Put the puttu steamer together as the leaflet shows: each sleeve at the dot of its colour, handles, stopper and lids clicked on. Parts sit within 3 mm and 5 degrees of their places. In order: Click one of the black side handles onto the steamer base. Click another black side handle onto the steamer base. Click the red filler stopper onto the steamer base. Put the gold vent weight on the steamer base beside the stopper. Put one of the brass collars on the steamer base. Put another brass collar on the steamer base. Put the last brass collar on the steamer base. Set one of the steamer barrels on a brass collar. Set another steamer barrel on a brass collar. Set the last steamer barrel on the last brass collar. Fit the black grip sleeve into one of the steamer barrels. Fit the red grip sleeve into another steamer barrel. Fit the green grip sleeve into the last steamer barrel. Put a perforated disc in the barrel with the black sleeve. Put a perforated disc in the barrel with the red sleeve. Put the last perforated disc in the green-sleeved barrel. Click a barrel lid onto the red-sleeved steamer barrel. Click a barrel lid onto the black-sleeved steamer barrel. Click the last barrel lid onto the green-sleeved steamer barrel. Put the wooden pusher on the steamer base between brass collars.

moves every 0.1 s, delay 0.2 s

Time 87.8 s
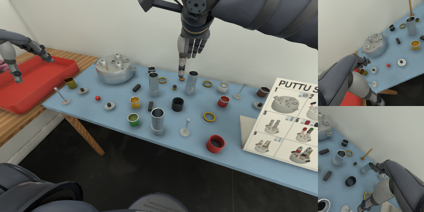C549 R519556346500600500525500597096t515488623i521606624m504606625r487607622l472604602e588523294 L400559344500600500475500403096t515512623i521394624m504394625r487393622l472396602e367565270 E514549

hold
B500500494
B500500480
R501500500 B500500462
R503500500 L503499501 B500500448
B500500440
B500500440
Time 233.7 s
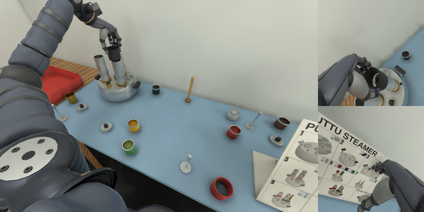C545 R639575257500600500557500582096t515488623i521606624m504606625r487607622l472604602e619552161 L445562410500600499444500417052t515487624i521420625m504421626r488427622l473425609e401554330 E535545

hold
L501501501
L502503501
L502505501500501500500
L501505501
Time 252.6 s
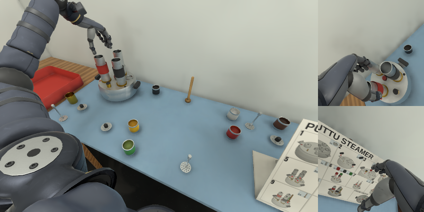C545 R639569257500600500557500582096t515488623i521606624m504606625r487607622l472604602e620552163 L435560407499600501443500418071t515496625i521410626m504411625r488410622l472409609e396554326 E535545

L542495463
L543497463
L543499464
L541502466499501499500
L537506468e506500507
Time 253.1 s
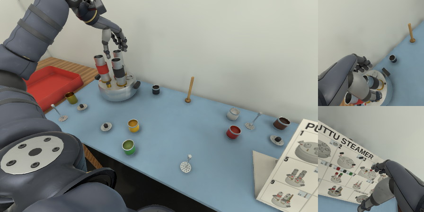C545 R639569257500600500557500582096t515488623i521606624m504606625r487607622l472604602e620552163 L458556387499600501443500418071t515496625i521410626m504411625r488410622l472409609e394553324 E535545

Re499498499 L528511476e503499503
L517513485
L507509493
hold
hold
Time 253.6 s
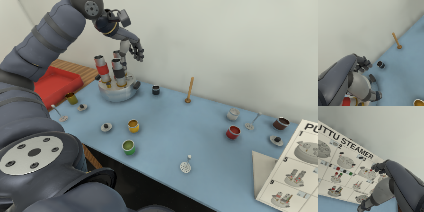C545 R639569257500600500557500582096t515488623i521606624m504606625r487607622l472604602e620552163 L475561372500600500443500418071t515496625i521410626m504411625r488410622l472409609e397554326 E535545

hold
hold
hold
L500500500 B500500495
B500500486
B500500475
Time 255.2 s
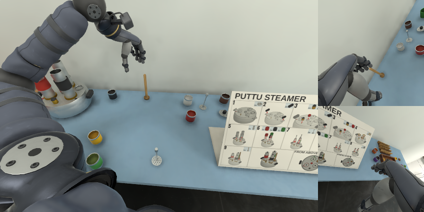C545 R639569257500600500557500582096t515488623i521606624m504606625r487607622l472604602e621552166 L476562372500600500442500418071t515496625i521410626m504411625r488410622l472409609e394554324 E535545

B500500418
B500500420
B500500424
B500500428
B500500433
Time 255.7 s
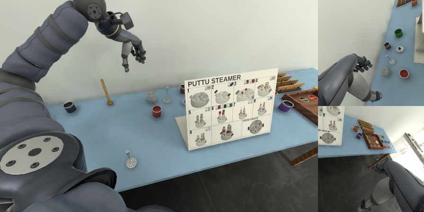C545 R639569257500600500557500582096t515488623i521606624m504606625r487607622l472604602e621552166 L476562372500600500442500418071t515496625i521410626m504411625r488410622l472409609e394554324 E535545

B500500439
B500500447
R499500501 L499500500 B500500455
B500500463
R499499501 L498500500 B500500473
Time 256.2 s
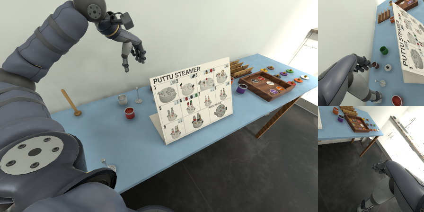C545 R639569257500600500557500582096t515488623i521606624m504606625r487607622l472604602e620552164 L476562372500600500442500418071t515496625i521410626m504411625r488410622l472409609e395554325 E535545

B500500483
R500499502 L498500500 B500500493
hold
hold
hold
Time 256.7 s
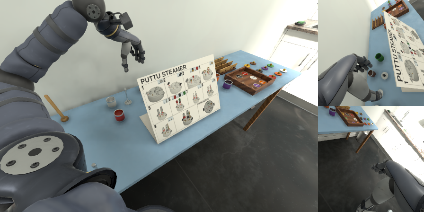C545 R639569257500600500557500582096t515488623i521606624m504606625r487607622l472604602e620552163 L475562372500600500443500418071t515496625i521410626m504411625r488410622l472409609e397554326 E535545

hold
E501500
E516500
E544500
E578500
E605500
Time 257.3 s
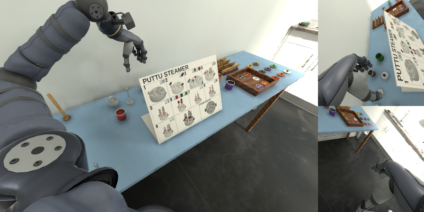C545 R640569253500600500560500580096t515488623i521606624m504606625r487607622l472604602e618552159 L480562373500600500440500420071t515496625i521410626m504411625r488410622l472409609e400554329 E537545

E616500
E610500
E585500
E551500
hold
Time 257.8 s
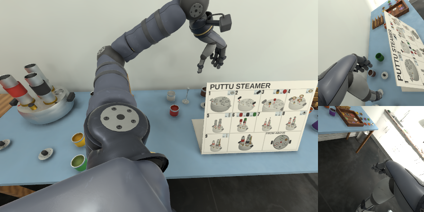C545 R630569178500600500593500538096t515488623i521606624m504606625r487607622l472604602e563552109 L554562363500600500407500462071t515496625i521410626m504411625r488410622l472409609e464554367 E568545

hold
hold
hold
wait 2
L510507503500501500500t500502500i500499500m500498500r500498500l500498499
L521515506500503500500
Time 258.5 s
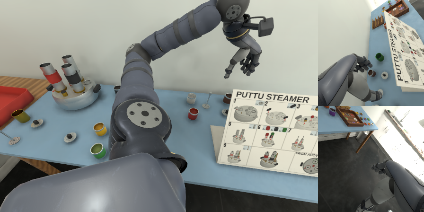C545 R622569162500600500597500526096t515488623i521606624m504606625r487607622l472604602e547552102 L570562355500600500403500474071t515496625i521410626m504411625r488410622l472409609e481554370 E575545

L532523509500505500500t500501500
L538528511500506500500
L542531512500506500500l501500500
L543532512501506499500
L544533512501507499500
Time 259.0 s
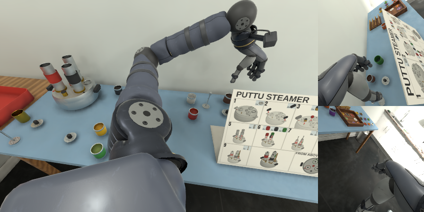C545 R622569162500600500597500526096t515488623i521606624m504606625r487607622l472604602e547552102 L583571359499600499402499481073t515498625i521409626m504409625r488408622l472407608e489558371 E575545

L543533512500507499500
L543534512500506499500
L543534512501506499500l499500500
L542535512501506499500
L541535512501506499500e535511486
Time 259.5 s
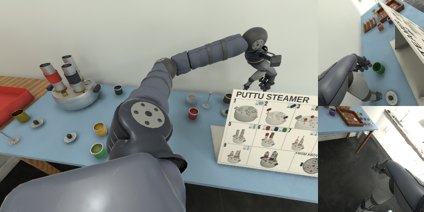C545 R622569162500600500597500526096t515488623i521606624m504606625r487607622l472604602e547552102 L606588365500600499400500493073t515498625i521409626m504409625r488408622l473407608e507567368 E575545

L539536511501506499500e536509484
L535535510501505499500l501500500e534508483
L525530507501503499500
L515522504500502499500
L506512502
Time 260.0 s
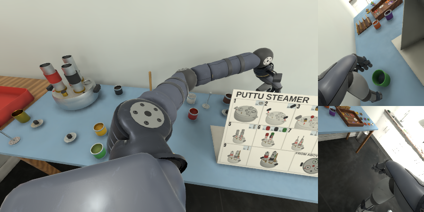C545 R622569162500600500597500526096t515488623i521606624m504606625r487607622l472604602e547552102 L627608371499600500400499504073t515498625i521409626m504409625r488408622l472407608e527573360 E575545

hold
hold
hold
hold
hold
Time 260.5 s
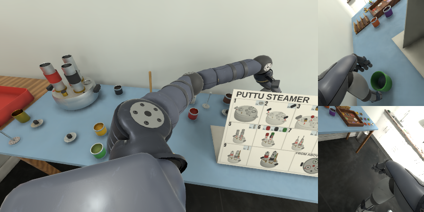C545 R622569162500600500597500526096t515488623i521606624m504606625r487607622l472604602e547552102 L631614372500600500400500506073t515498625i521409626m504409625r488408622l473407608e531575357 E575545

L501506500
L501514500501500500500
L500518500
L500518500
L500515500
L500511500
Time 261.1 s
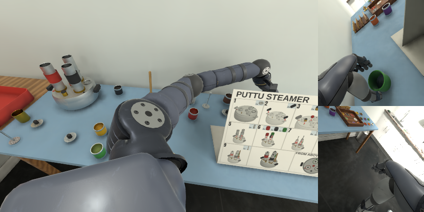C545 R622569162500600500597500526096t515488623i521606624m504606625r487607622l472604602e547552102 L631619372500600501400500506073t515498625i521409626m504409625r488408622l473407608e531577356 E575545

L499506500
hold
L500500501
hold
hold
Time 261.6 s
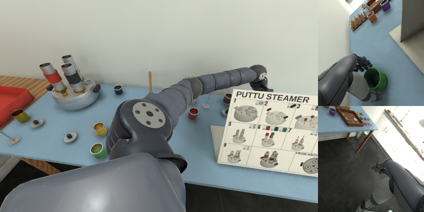C545 R622569162500600500597500526096t515488623i521606624m504606625r487607622l472604602e547552102 L631624372500600501400500506073t515498625i521409626m504409625r488408622l473407608e530579356 E575545

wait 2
Lt500496500i500502500m500505500r500504500l500509502
hold
Lt500496500i500502500m500505500r500504500l500508501
Lt500496500i500503500m500505500r500504500l500504500
Lt500496500m500505500r500505500l500503500
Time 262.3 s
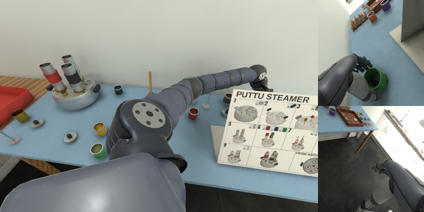C545 R622569162500600500597500526096t515488623i521606624m504606625r487607622l472604602e547552102 L631624372500600501400500506068t515495625i521411626m504413625r488411622l473414609e531579356 E575545

Lt500496500m500505500l500504500
Lt500496500i500503500m500505500r500505500l500504500
Lt500496500m500505500r500505500l500504500
Lt500496500i500503500m500505500r500505500l500504500
Lt500501500i500503500m501500500r500505500l500504500
